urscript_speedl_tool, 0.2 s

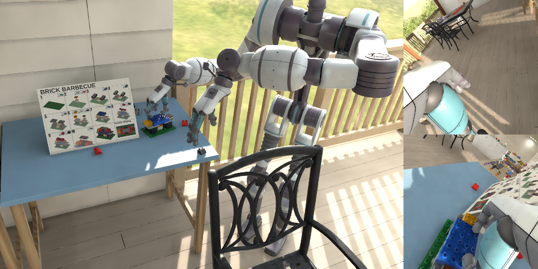R -172 947 1571, -4 100 -1, -78 -4 -62, 30, tips 23 24 137, 23 94 141, 8 54 93. L 50 678 1041, 0 100 0, 54 0 84, 119, tips 21 13 152, 30 -130 154, 6 -130 154. Base. Camera 1803, 4 56 83, 100 -7 0

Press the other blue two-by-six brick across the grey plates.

speedl(in_tool([-0.002, 0.000, -0.001, -0.11, 0.04, 0.02]), a=5) # right
rq_move(158) # right
set_thumb([0.005, -0.005, 0.004]) # right
set_index([-0.001, 0.005, 0.006]) # right
set_middle([0.000, 0.000, 0.000]) # right
speedl(in_tool([0.000, 0.000, 0.000, 0.00, 0.00, 0.00]), a=5) # left
rq_move(0) # left
set_thumb([0.000, 0.000, 0.000]) # left
set_index([0.000, 0.000, 0.000]) # left
set_middle([0.000, 0.000, 0.000]) # left
set_base([0.000, 0.000, 0.00])
